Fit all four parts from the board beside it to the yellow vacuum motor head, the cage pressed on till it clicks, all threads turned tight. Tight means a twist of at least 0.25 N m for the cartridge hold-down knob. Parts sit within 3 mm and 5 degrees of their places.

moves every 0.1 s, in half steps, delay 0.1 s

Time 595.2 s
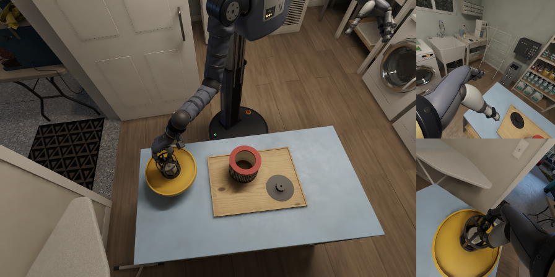C560 R442709346502598480402498478014t516534623i525564624m506562622r490543556l478542551e493690432 L630622417470565430410505543096t515512623i521394624m504394625r487393622l472396602e680623506

R499502497
R498494499
R500490500t504531485
R500490500
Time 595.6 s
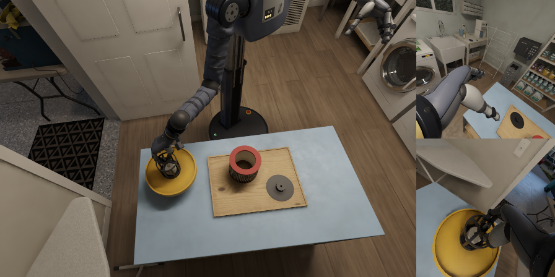C560 R442709346504598482402500478014t515534623i525564625m506562623r490543556l478542551e493690431 L629622416471565430410506543096t515512623i521394624m504394625r487393622l472396602e680623506

R498490499t504529487i497485495m500488494
hold
R500490500t504527488i497486496m500489495
hold
Rt503525489i497487496
Rt503524490i497488496m500490495
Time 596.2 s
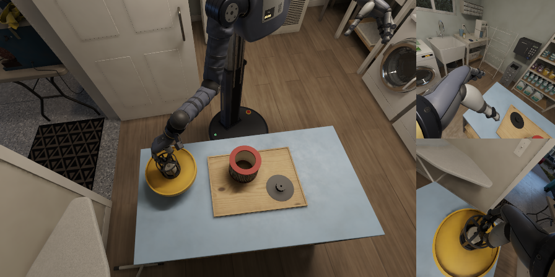C560 R442709346504598482402500478014t515534623i524564625m506562624r490543556l478542551e493690431 L629622416471565430410506543096t515512623i521394624m504394625r487393622l472396602e680623506

Rt503523491m500491496
Rt502517494i498491497m500493497
Rt501506498i500497499m500498499
R500492500t500500499i501501500m500501500
Rt500499500i501502500m500502500
Rt501498500i500504500m500504500
Rt501497500i500505500m500504500
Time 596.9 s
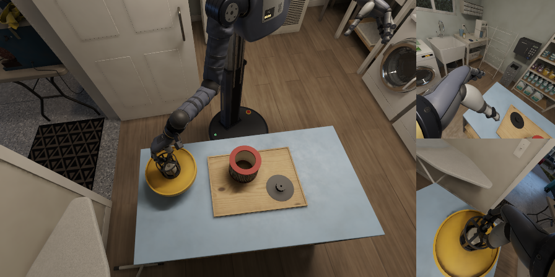C560 R442707346504598482402500478019t514531623i524566625m506563624r490543556l478542551e493690430 L629622416471565430410506543096t515512623i521394624m504394625r487393622l472396602e680623506

Rt501487500i500511500m500512501r500499502l500498504
Rt500488501i500507500m500510501r500498506l500499503
Rr500499504l501498506
Ri499501500r500499503l501500503
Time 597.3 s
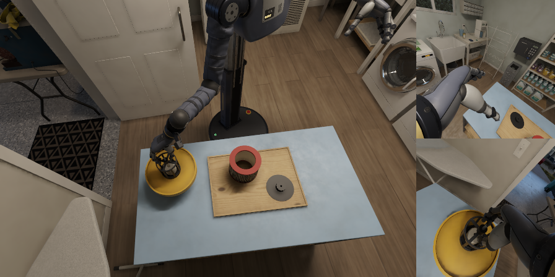C560 R442707346504598482402500478038t515521624i524575625m506574625r490542558l478540553e493690430 L629622416471565430410506543096t515512623i521394624m504394625r487393622l472396602e680623506

R502498501r500500502l500500503
R502490501l500500502
R502478501r500500502
R507456499500496500500r500500502
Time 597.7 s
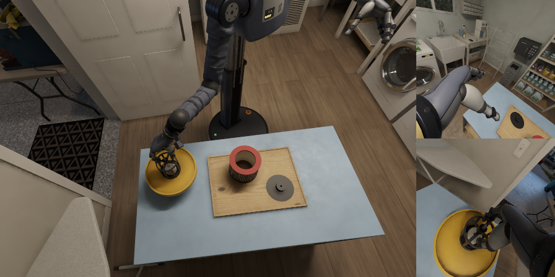C560 R442706346504598482402500478043t515518624i523576625m506576625r490541562l478540557e493690430 L629622416471565430410506543096t515512623i521394624m504394625r487393622l472396602e680623506

R517440498498492499500r500500502l501500501
R544448494496482495500r500500502
R571470490494472494500
R584498491492466494500l500499501
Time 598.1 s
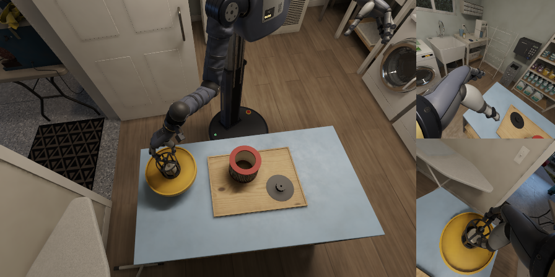C560 R447696346507598480404501471043t515518624i523576625m506576625r490541565l479540559e493689428 L629622416471565430410506543096t515512623i521394624m504394625r487393622l472396602e680623506

R588518493491466491500r500499501e523514537
R587528490491466491500e503512545
R585530489491464491500e470506552
R585532489491464491500e465502549
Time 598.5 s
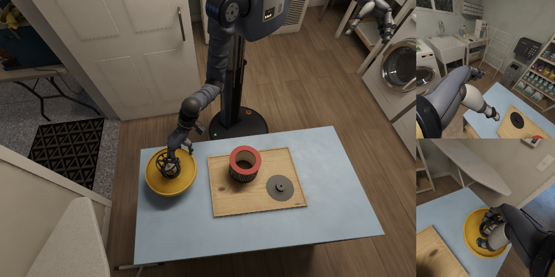C560 R466698343517596478415503448043t515518624i523576625m506576625r490540566l478539560e497691435 L630622416471565430410505543096t515512623i521394624m504394625r487393622l472396602e680623506

R585532489491466491500e467500541
R587532490491466491500e471498532
R587532490493464492500e487500525
R588532488491464491500e496500516
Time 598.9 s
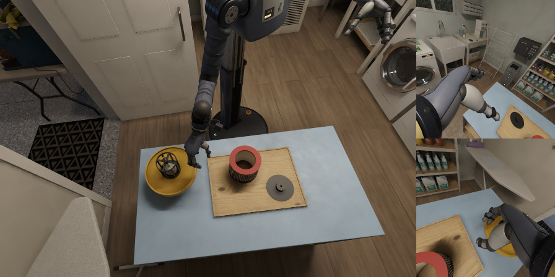C560 R486705341529593478432504427043t515518624i523576625m506576625r490540566l478539560e490692444 L629622416471565430410506543096t515512623i521394624m504394625r487393622l472396602e680623506

R588532488491466491500e489498512
R586532487490466493500
R584532488490466493500
R578528490493468492500
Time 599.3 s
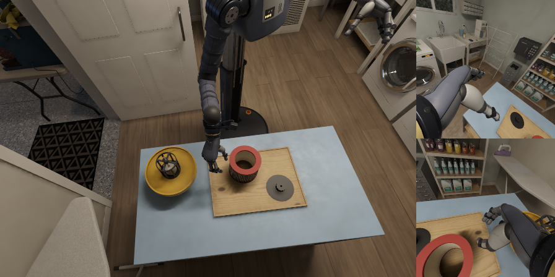C560 R506712339539590482454503411043t515518624i523576625m506576625r490540566l478539560e488692447 L629622416471565430410506543096t515512623i521394624m504394625r487393622l472396602e680623506

R568524491493472492500
R548518492494480494500
R525510495496490498500
R513504498498496499500
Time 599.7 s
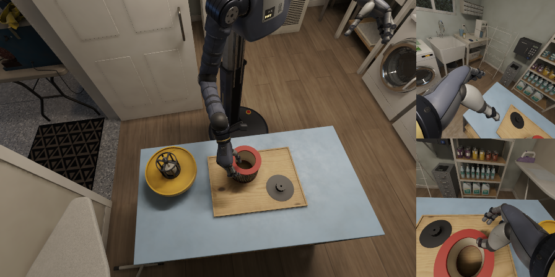C560 R521717338547587487473500404043t515518624i523576625m506576625r490540566l478539560e489691445 L629622416471565430410505543096t515512623i521394624m504394625r487393622l472396602e680623506

hold
hold
hold
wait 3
R503506499
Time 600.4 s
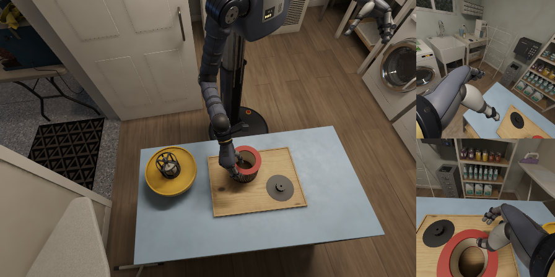C560 R522718337548587487474500403043t515518624i523576625m506576625r490540566l478539560e489692445 L629622416471565430410506543096t515512623i521394624m504394625r487393622l472396602e680623506

R508514498
R513528498
R515540497
R510544499
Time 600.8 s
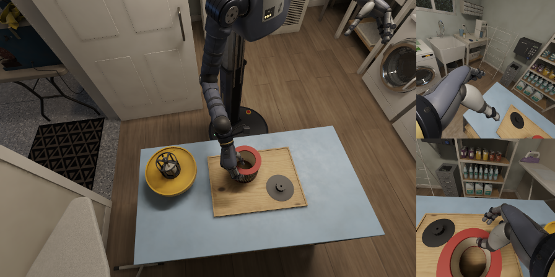C560 R524722337548587487474500403043t515518624i523576625m506576625r490540566l478539560e490692445 L629622416471565430410506543096t515512623i521394624m504394625r487393622l472396602e680623506

R504540500
R499530502
R499518502
R500508500
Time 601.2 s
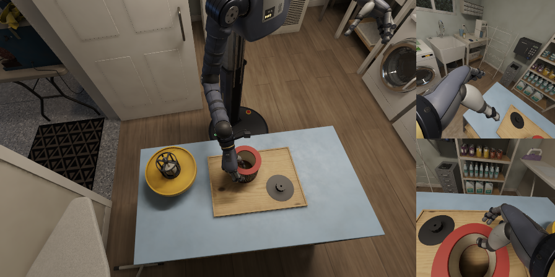C560 R525730337548587487474500403043t515518624i523576625m506576625r490540566l478539560e492692445 L629622416471565430410506543096t515512623i521394624m504394625r487393622l472396602e680623506

hold
R500500500
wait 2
Rt500509500i500492500m500492500
Rt500512500i500489500m500489500
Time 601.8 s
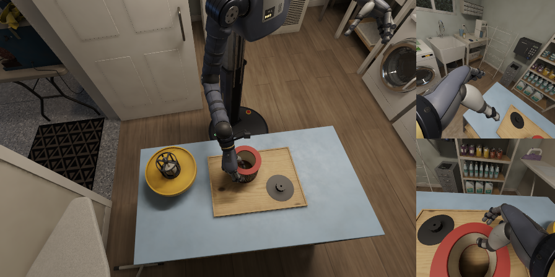C560 R525731337548587487474500403043t515518624i523576625m506575625r490540566l478539560e492692446 L629622416471565430410506543096t515512623i521394624m504394625r487393622l472396602e680623506

Rt500512500i500489500m500489500
Rt500503499i500499500m500499500
Rt501515495i499495498m500495497r500501498l501501498
Rt503530488i498488496m499488494r500500497
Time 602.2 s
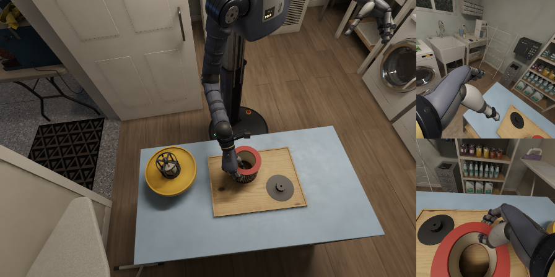C560 R525731337548587487474500403024t515528624i523566625m506566625r490540566l478539560e492692446 L629622416471565430410506543096t515512623i521394624m504394625r487393622l472396602e680623506

Rt505538481i498481493m499482491r500500497l501500497
Rt505536482r500500497l501500497
R500494500t505537481i498479492m500480491r500500497
R500482500t505536482r500500497l500500498
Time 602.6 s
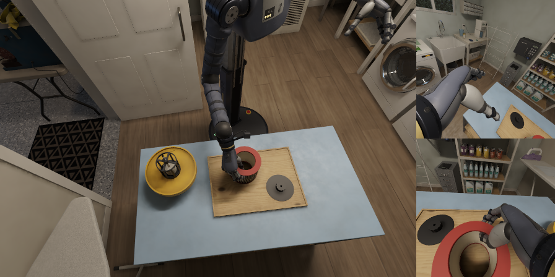C560 R525731337548587487474500403018t515532623i524565625m506565624r490540562l479539556e492692446 L629622416471565430410506543096t515512623i521394624m504394625r487393622l472396602e680623506

R495462502r500500497l500500498
R486438501500504500500t506537481l500500498
R466424504500512500500i496482493r500501497l500501498
R444420506500520500500
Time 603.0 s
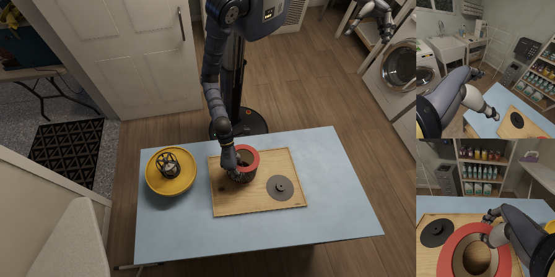C560 R523721337547587485472499404018t513531623i524563624m508565624r490540559l479540554e491692446 L629622416471565430410506543096t515512623i521394624m504394625r487393622l472396602e680623506

R426426510501528498500
R416434512501532498500t508538480r500501499l500501498
R414440513502532501500
R412440512502532501500
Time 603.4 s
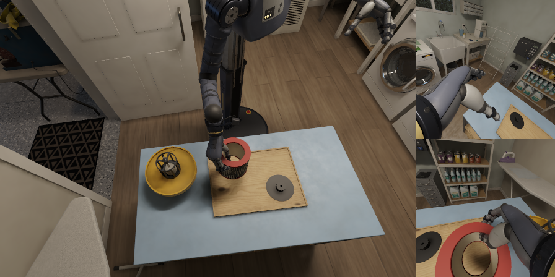C560 R506705339544587476452499412018t513531623i523564624m508565624r490541557l478541552e490692448 L629622416471565430410506543096t515512623i521394624m504394625r487393622l472396602e680623506

R411438509500534500500r499501499l500501500
R411438509500534500500
R413440510503534499500
R412440512503534499500
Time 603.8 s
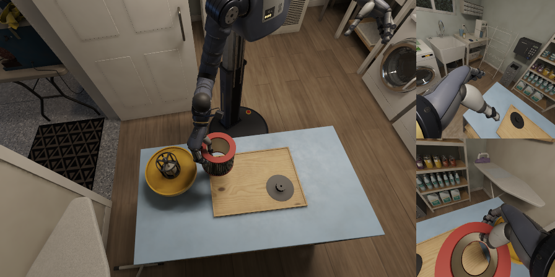C560 R487692340536587465432499427018t514531623i523564624m508565624r490542556l478542551e488691446 L629622416471565430410506543096t515512623i521394624m504394625r487393622l472396602e680623506

R410438511500534500500
R413438510500532500500t509538480r500501499
R413440510502532501500e469482461
R413440510502534501500e466480457
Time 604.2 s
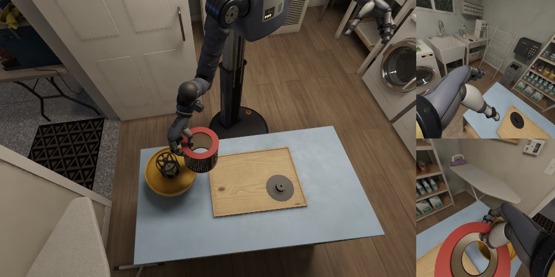C560 R467679342527587458416500446018t514531623i523564624m508565624r490543556l478542551e484689439 L629622416471565430410506543096t515512623i521394624m504394625r487393622l472396602e680623506

R413440510500534500500e467476455
R414438508500534500500
R413442510500534500500
R410452511500536500500
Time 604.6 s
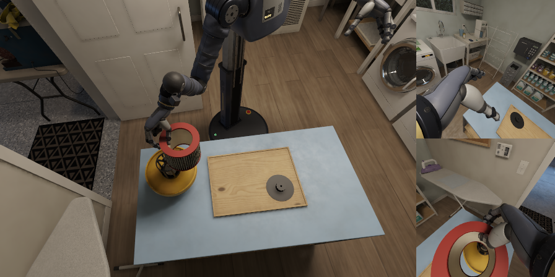C560 R447666344515587452405499470018t516531624i523564624m508564624r490543556l478542551e477684430 L629622416471565430410506543096t515512623i521394624m504394625r487393622l472396602e680623506

R413480510500534500500
R420522509502530501500
R442558507500524500500e502510522
R470574504500512500500
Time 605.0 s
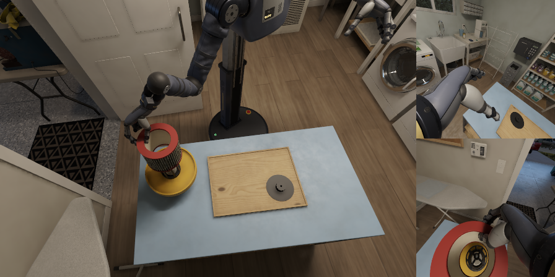C560 R429666345503587451400500493018t516531624i523564624m508564624r490543556l478542551e473680425 L629622416471565430410506543096t515512623i521394624m504394625r487393622l472396602e680623506

R489566503500504500500
R499544502500502500500
R502524501
hold
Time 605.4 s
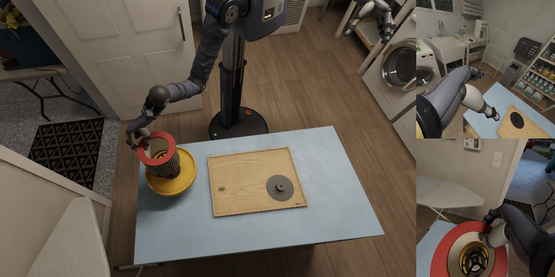C560 R426678345501587451400500497018t516531624i523564624m508564624r490543556l478542551e476684430 L629622416471565430410506543096t515512623i521394624m504394625r487393622l472396602e680623506

hold
hold
hold
hold
Rt505539479m498482492
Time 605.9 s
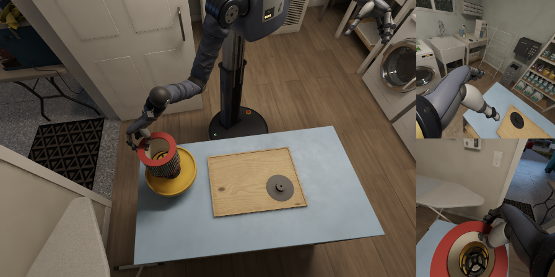C560 R426679345501587451400499497018t516531624i523564624m508564624r490543556l478542551e477685431 L629622416471565430410506543096t515512623i521394624m504394625r487393622l472396602e680623506

hold
hold
R502504505500500496500
R502510508500500491500
